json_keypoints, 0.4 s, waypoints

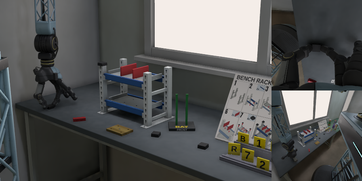R 560 -46 22, -2 1 -100, 82 -57 -2, 23, tips 0 -26 175, 30 120 161, 0 21 176, -30 120 161. Camera -1200 -755 604, 95 17 -27, 17 -99 -1
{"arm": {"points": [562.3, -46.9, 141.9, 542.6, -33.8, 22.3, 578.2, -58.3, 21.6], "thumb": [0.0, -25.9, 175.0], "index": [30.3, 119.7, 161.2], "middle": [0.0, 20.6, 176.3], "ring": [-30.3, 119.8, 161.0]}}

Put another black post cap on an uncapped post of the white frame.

{"arm": {"points": [562.9, -47.4, 151.0, 549.5, -38.7, 31.2, 572.7, -54.6, 30.8], "thumb": [0.0, -12.1, 170.4], "index": [30.3, 107.2, 170.2], "middle": [0.0, 2.8, 170.0], "ring": [-30.3, 107.3, 170.0]}}
